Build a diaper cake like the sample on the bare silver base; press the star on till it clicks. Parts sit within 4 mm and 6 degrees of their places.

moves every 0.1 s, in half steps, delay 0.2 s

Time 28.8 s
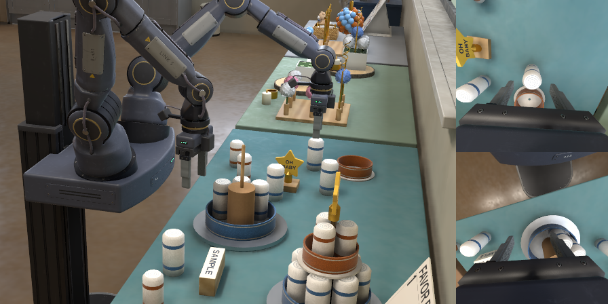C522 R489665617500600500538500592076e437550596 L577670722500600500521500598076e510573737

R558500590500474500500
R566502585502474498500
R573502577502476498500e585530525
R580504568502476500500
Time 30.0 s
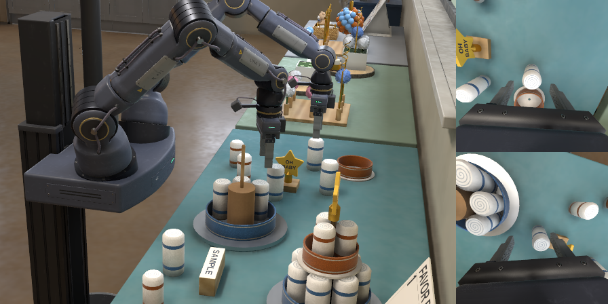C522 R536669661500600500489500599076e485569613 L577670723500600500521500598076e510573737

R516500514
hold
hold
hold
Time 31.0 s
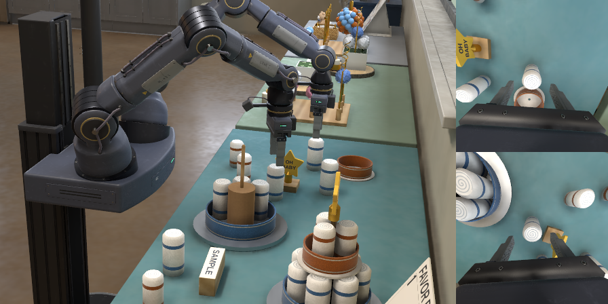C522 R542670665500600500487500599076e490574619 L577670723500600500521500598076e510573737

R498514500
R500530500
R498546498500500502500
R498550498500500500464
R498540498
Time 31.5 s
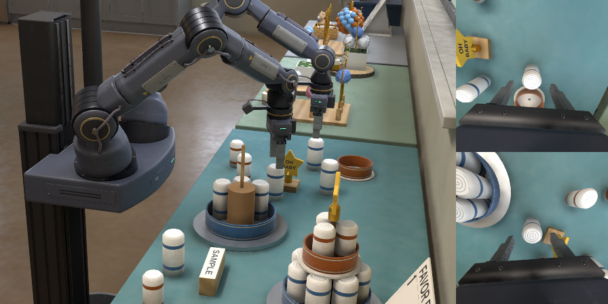C522 R542674665500600500487500599076e492576619 L577670723500600500521500598076e510573737

R498526500
hold
hold
hold
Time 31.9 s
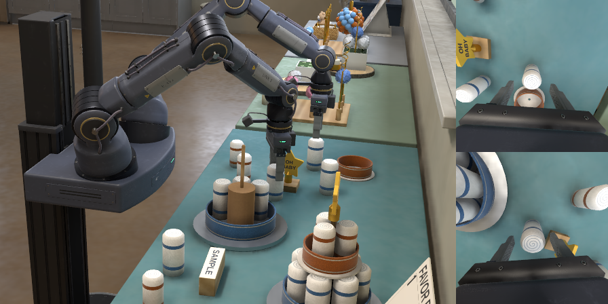C522 R542681665500600500487500599068e494579620 L577670723500600500521500598076e510573737

hold
R498494498
R498486498
R498472498
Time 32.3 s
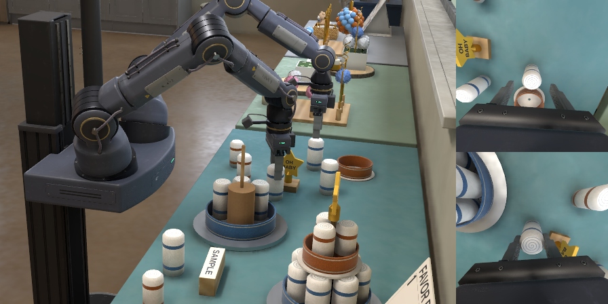C522 R542682665500600500487500599045e494579620 L577670723500600500521500598076e510573737

R496458500500498500500
R492436499500494500500e482480486
R487418495500490500500
R471412489500486500500
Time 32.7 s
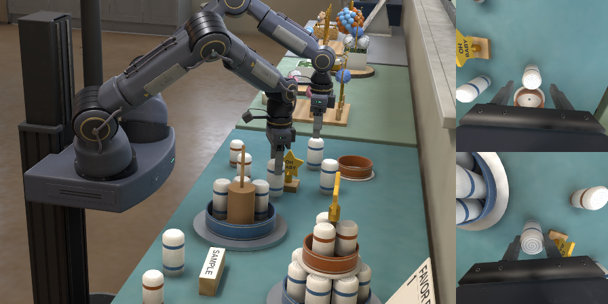C522 R542677665500600500486500599045e493577620 L577670723500600500521500598076e510573737

R454414485500480500500
R433434475500478502500
R418452465500476502500
R412468451500474500500
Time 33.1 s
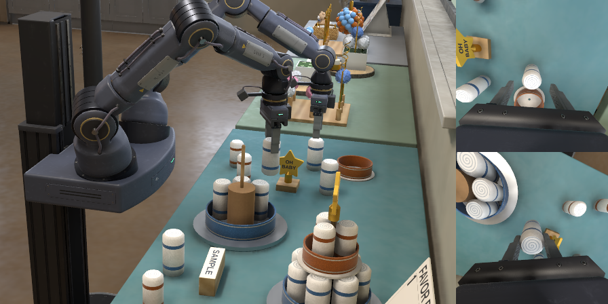C522 R537659664501600500476500597045e484568614 L577670723500600500521500598076e510573737

R413474439500474500500
R420480430500476502500
R427480421500476502500
R438480414498476500500
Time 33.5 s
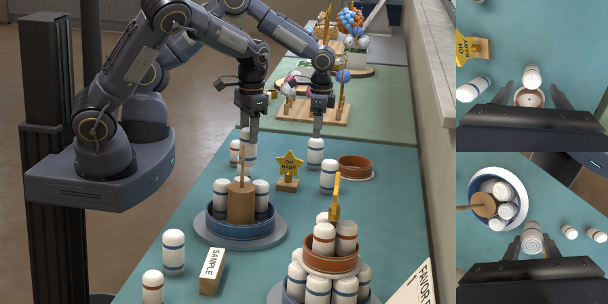C522 R520652654501600500459500591045e469559604 L577670723500600500521500598076e510573737

R450480409498476500500
R461482402500476502500
R471488401500478502500
R481500414500484500500
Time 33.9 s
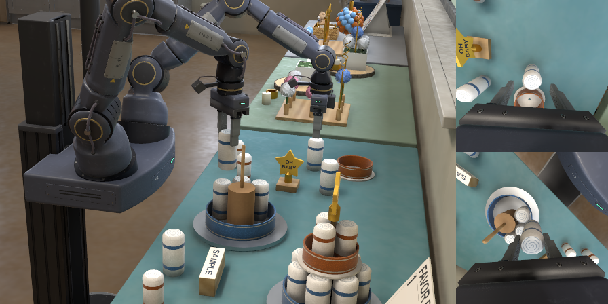C522 R507648637500600500444500583045e450553595 L577670723500600500521500598076e510573737

R489510431498490500500
R493516456498494500500
R498516480
R499512494
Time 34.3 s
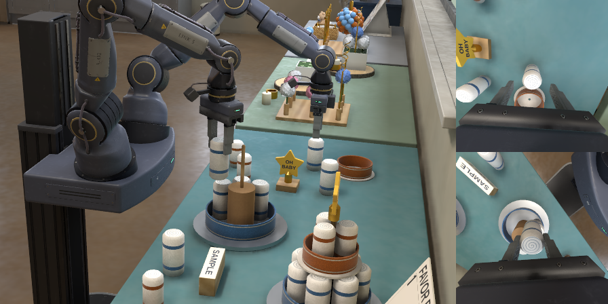C522 R503647619500600500434499575045e439552592 L577670722500600500521500598076e510573737

R498508498
hold
hold
hold
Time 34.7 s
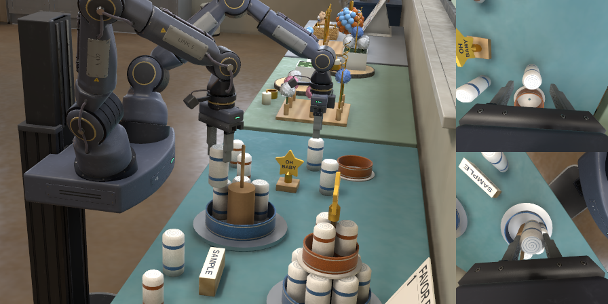C522 R503650616499600500433500574045e439552592 L577670722500600500521500598076e510573737

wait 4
R500516502 L498514500
R500536504502500498500 L498530500498500500500
R500560502 L498546500
R498576500e552522480 L498548500500500498464
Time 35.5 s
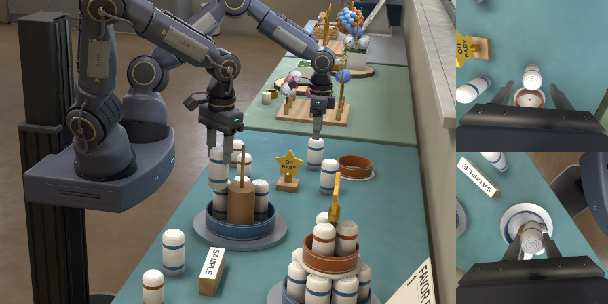C522 R503652616500600500433500575045e440553592 L577672722500600500521500598076e510573737

R498582500e562528479 L498538500
R498580500 L498524500
R496566500
R496550500
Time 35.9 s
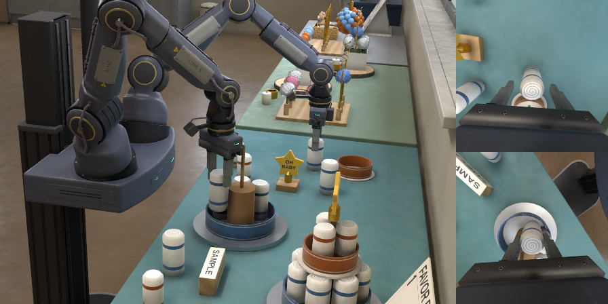C522 R503668616500600501433499575045e450557588 L577680722501600500521500598076e513577737

R498528500
R498514500498500500510
L498492500
L498484500
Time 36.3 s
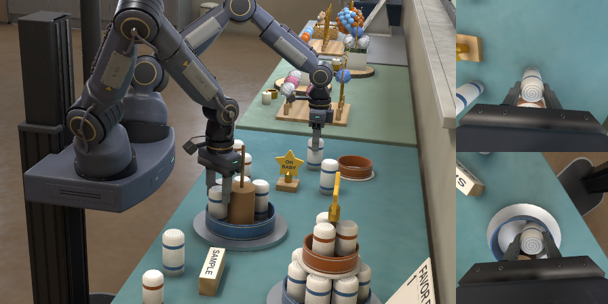C522 R503678616500600501433500575045e459561587 L577681722501600500521500598045e514578737

R498500500 L498466498
R498498500 L498448496
R498492500 L493424489500504500500e475472507
R498484500 L487406477500506500500
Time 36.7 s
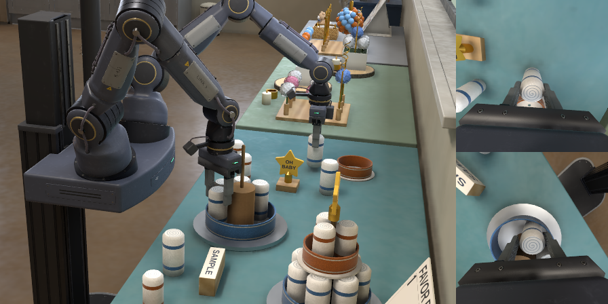C522 R503678616500600500433500575055e459561587 L577677722501600500521500598045e512576737

R498470500 L479404458500508500500
R498454498 L473410439500512502500
R493446491 L465428421500514502500
R488448479500500500520 L460442410500516500500
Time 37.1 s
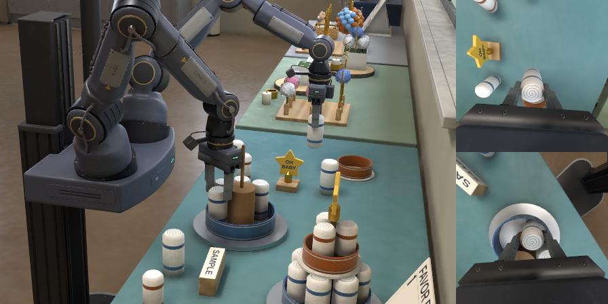C522 R503674617500600500433500575055e457560588 L574659716501600500526500597045e506569737

R477466452500498500500 L455460402500516500500
R466488427500496500500 L455470398500516500500
R456504408500494500500 L453480396498516500500
R451510401500492500500 L452484394498516500500
